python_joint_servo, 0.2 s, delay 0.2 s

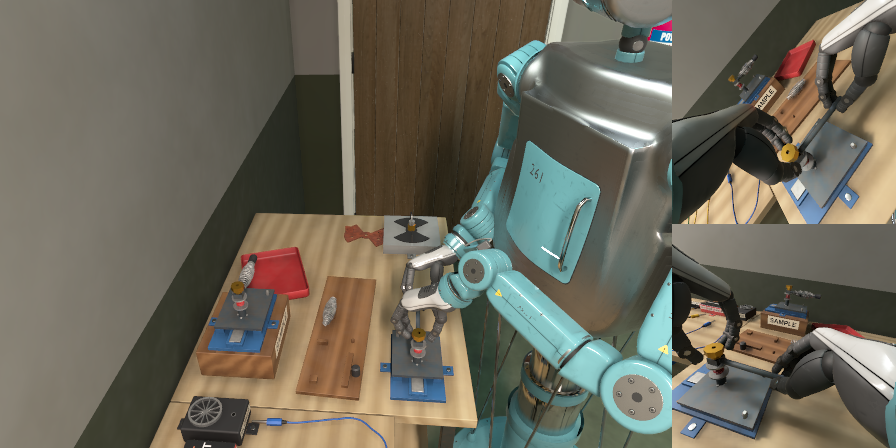R joints -23 32 -38 123 -39 -46 104, 294 -125 86, 34 48 -81, 89 -43 12, 3, tips 15 37 124, 24 56 125, 6 54 126. L joints 25 19 -67 113 8 -73 36, 335 -21 107, 0 0 -100, -80 59 0, 30, tips 15 -24 124, 24 -70 125, 6 -70 125. Torso joints 431. Base. Camera 657 649 825, -20 -82 -53, -97 25 -3
right.servo_j([-0.400, 0.551, -0.670, 2.155, -0.687, -0.804, 1.822])
right.gripper.move(0.003)
right.move_thumb(0.015, 0.037, 0.124)
right.move_index(0.024, 0.056, 0.125)
right.move_middle(0.006, 0.054, 0.126)
left.servo_j([0.444, 0.328, -1.162, 1.965, 0.136, -1.266, 0.634])
left.gripper.move(0.030)
left.move_thumb(0.015, -0.024, 0.124)
left.move_index(0.024, -0.070, 0.125)
left.move_middle(0.006, -0.070, 0.125)
torso.move(0.431)
base.move(0.000, 0.000, 0.000)

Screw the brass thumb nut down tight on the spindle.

right.servo_j([-0.400, 0.552, -0.670, 2.160, -0.684, -0.808, 1.819])
right.gripper.move(0.001)
right.move_thumb(0.016, 0.048, 0.121)
right.move_index(0.023, 0.052, 0.124)
right.move_middle(0.006, 0.048, 0.123)
left.servo_j([0.444, 0.327, -1.162, 1.965, 0.138, -1.266, 0.633])
left.gripper.move(0.025)
left.move_thumb(0.015, -0.029, 0.124)
left.move_index(0.024, -0.065, 0.125)
left.move_middle(0.006, -0.065, 0.125)
